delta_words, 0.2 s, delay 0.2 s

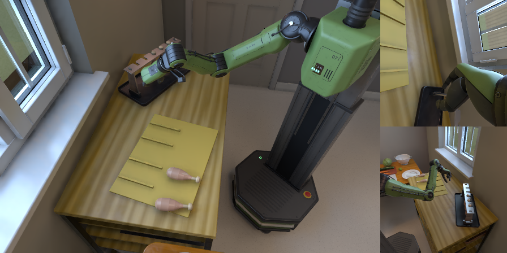R -147 723 867, -4 82 56, -95 14 -27, 20, tips 15 23 124, 15 71 126, 6 44 74, -10 41 65. Base. Camera 913, 1 76 65, 100 -1 0

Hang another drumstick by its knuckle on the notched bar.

R right 20 down 21 near 96 tipnear 5 ccw 14 tipright 2t500500500i500500500m500500499r500500500
